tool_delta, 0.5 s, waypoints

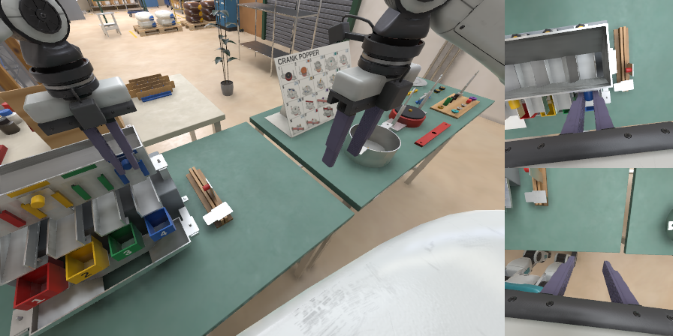R 184 267 295, 0 100 0, 89 0 46, 59. L -271 297 293, 0 100 0, 82 0 57, 16. Base. Head -27 46. Camera 1361, 0 72 69, 100 0 0

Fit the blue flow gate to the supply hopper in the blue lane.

L500500510500500500511 B500500500
